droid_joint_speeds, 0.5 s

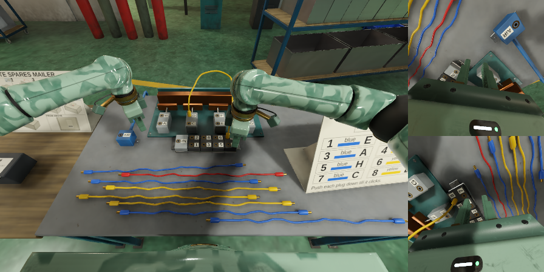R joints 82 30 -87 102 114 -108 30, 446 -108 145, 0 0 -100, -97 24 0, 27. L joints 81 42 -83 90 113 -104 20, 515 233 146, 3 -3 -100, 87 50 1, 27. Torso joints 393. Base. Head 0 52. Camera 123 0 573, 62 0 -78, 0 -100 0

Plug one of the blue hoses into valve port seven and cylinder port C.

[0.32, -0.64, -0.62, -0.31, 0.50, -0.60, 0.27, 0.49, 0.15, 0.15, -0.54, 0.32, 0.13, -0.75, 0.19, 0.49, 0.000, 0.000, 0.000, 0.000, 0.00, 0.00]
